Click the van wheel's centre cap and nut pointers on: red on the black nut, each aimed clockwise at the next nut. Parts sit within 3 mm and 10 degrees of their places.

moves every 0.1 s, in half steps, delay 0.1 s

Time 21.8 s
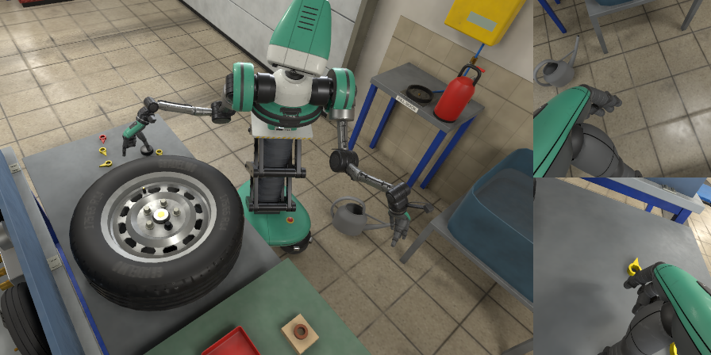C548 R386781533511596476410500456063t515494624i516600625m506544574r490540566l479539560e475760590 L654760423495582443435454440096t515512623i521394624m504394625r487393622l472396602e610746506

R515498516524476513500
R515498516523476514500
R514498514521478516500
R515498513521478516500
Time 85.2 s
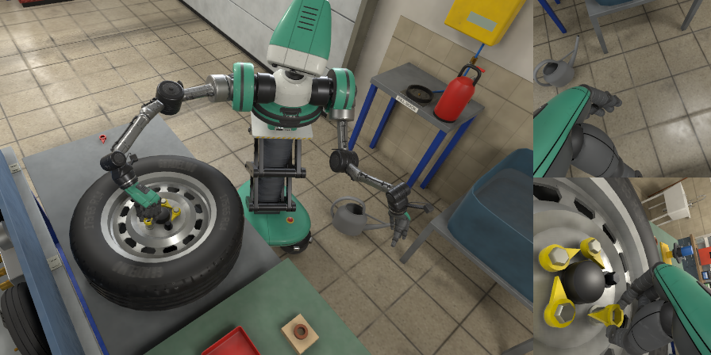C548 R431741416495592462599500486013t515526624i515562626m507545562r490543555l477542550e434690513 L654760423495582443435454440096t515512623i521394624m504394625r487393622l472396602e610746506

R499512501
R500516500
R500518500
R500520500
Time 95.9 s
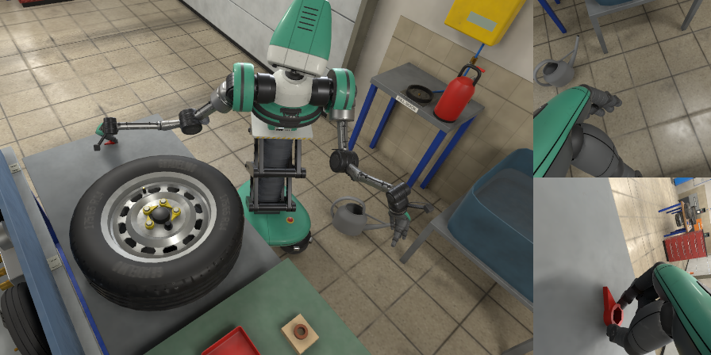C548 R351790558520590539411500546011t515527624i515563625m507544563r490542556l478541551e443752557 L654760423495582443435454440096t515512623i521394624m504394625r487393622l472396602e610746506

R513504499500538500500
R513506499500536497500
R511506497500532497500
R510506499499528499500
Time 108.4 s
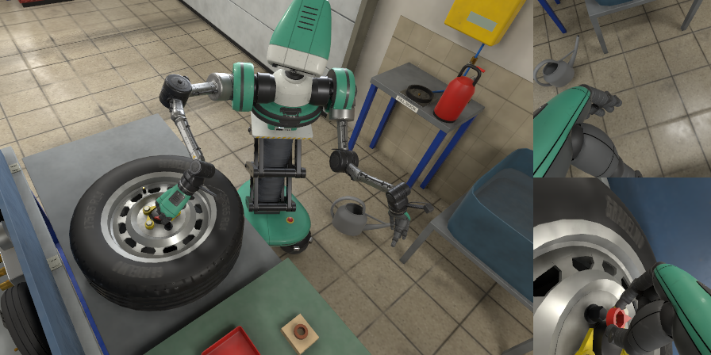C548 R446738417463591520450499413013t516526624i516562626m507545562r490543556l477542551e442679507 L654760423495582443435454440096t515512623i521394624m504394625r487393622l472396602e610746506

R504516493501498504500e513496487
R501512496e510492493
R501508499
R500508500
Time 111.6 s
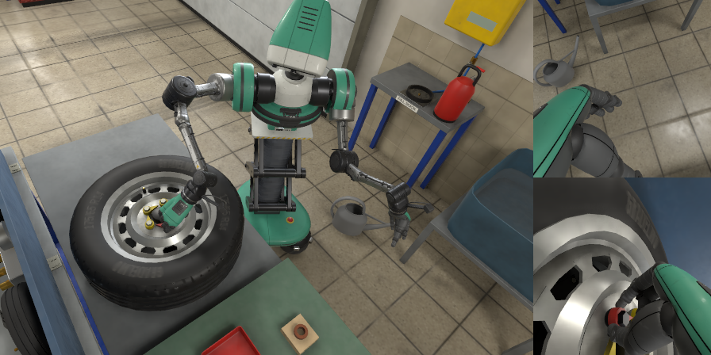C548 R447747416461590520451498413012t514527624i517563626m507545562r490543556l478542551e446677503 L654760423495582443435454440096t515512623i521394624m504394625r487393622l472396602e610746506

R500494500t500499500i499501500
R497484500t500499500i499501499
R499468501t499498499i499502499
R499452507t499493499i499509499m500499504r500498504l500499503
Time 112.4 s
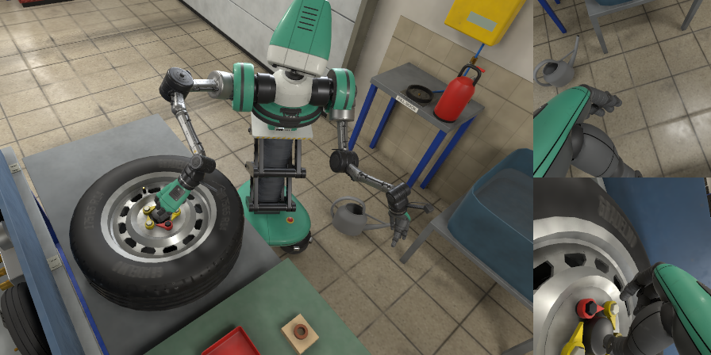C548 R444732421461590520451498413035t514512624i515581626m506543570r490541561l478540556e443673509 L654760423495582443435454440096t515512623i521394624m504394625r487393622l472396602e610746506

R464452575i500503500m500500503r500500502l500500502
R461462580r500500502
R461468580
R464476578r500499501l501500501
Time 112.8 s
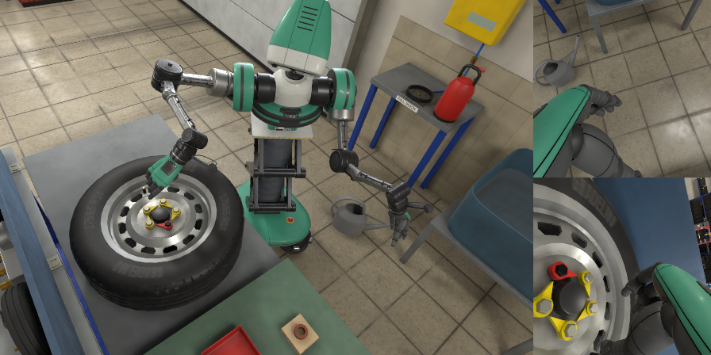C548 R436722437461590519451497413042t515507624i515586625m506543574r490541564l478539558e432675524 L654760423495582443435454440096t515512623i521394624m504394625r487393622l472396602e610746506

R467480569r500499501
R474486556
R480492542r500500501
R489496523r500500501
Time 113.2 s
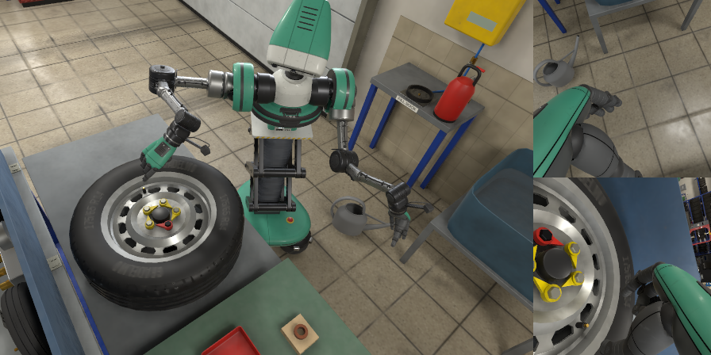C548 R430718450461590519451497413042t515507624i515586625m506543574r490540565l479539559e424688537 L654760423495582443435454440096t515512623i521394624m504394625r487393622l472396602e610746506

hold
hold
hold
hold
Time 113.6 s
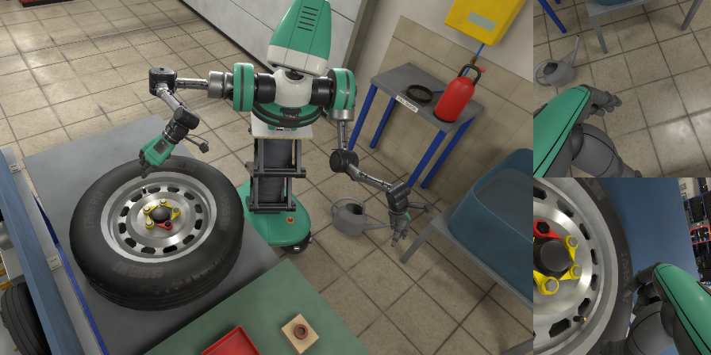C548 R429718452461590520451498413042t515507624i515586625m506543574r490540566l479539559e423691539 L654760423495582443435454440096t515512623i521394624m504394625r487393622l472396602e610746506

hold
hold
hold
hold
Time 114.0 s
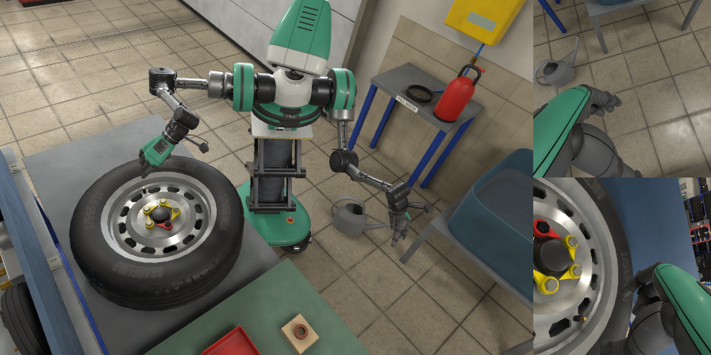C548 R429718452461590520451498413042t515507624i515586625m506543574r490540566l479539559e423691539 L654760423495582443435454440096t515512623i521394624m504394625r487393622l472396602e610746506

hold
hold
hold
hold
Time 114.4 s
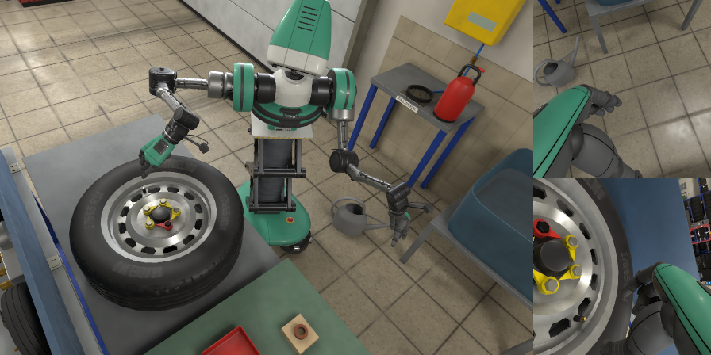C548 R429718452461590520451498413042t515507624i515586625m506543574r490540566l479539559e423691539 L654760423495582443435454440096t515512623i521394624m504394625r487393622l472396602e610746506

done
